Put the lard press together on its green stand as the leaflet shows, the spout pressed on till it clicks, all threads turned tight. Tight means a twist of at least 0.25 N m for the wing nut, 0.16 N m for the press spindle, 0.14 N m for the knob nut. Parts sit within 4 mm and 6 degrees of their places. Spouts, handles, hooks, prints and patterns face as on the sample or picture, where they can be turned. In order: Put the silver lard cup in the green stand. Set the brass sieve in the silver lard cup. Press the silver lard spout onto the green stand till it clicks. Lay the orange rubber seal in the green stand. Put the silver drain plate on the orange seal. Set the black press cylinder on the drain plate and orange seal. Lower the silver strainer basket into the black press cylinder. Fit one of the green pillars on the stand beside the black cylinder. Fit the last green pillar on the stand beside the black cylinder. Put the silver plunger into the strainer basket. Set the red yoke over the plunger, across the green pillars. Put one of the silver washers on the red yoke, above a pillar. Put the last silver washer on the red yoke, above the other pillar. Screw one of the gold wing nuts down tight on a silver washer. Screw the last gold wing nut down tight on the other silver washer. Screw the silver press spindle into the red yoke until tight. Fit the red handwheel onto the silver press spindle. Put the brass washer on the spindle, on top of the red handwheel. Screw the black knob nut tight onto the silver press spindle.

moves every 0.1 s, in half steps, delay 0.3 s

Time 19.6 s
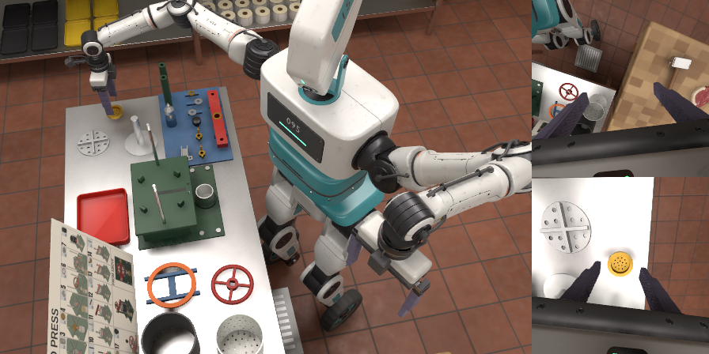C554 R373838567500600500496500600076e444749580 L558743360500600500564500423128e620695398

R499534498
R501542502
R500536500
R500524500
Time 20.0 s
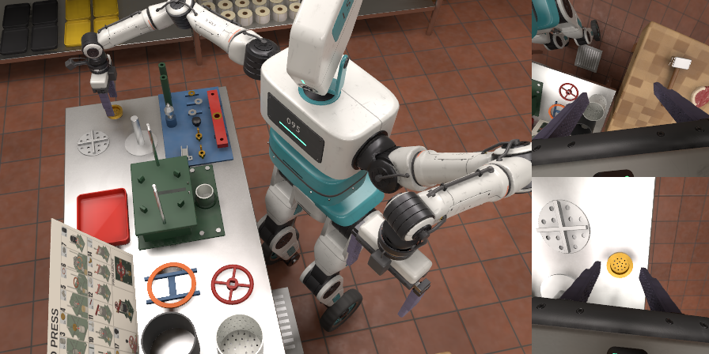C554 R373841567500600500496500600076e442750579 L558743359500600500564500423128e620695398

R500510500
hold
R500500500
R500500500500500500473
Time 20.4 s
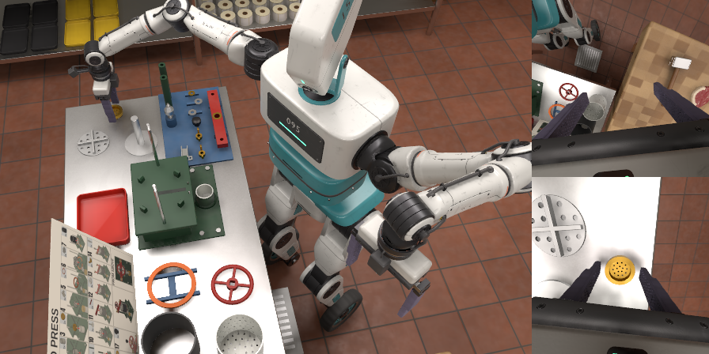C554 R373848567500600501496499600076e441751577 L558743360500600500564500423128e620695398

hold
hold
hold
hold
hold
